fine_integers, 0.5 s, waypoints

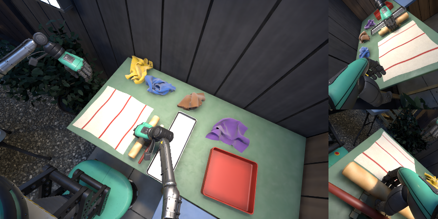R 456 -212 789, 0 0 -100, 2 100 0, 39, tips 15 20 124, 21 74 125, 4 74 125, -12 74 122, -27 77 110. L 567 216 900, -1 0 -100, -16 99 0, 46, tips 15 -16 124, 21 -77 125, 4 -77 125, -12 -78 122, -27 -80 109. Base. Camera 307 -365 1560, 41 15 -90, 45 -89 5
45559,-21230,78882,345,31387,-46,3889,1514,1989,12365,2088,7384,12511,387,7372,12459,-1215,7437,12154,-2736,7716,10951,56673,21588,89994,2592,-31243,-24,4608,1509,-1624,12415,2099,-7730,12515,408,-7734,12513,-1242,-7831,12164,-2743,-8041,10897,0,0,0

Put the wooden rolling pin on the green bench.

45701,-21290,79001,347,31385,-48,4791,1544,1565,12411,2088,7884,12511,387,7872,12459,-1212,7850,12147,-2729,8032,10941,56662,21587,90002,2592,-31244,-23,4564,1525,-1615,12414,2097,-7736,12513,405,-7782,12486,-1243,-7813,12161,-2734,-8063,10898,-1,4,1
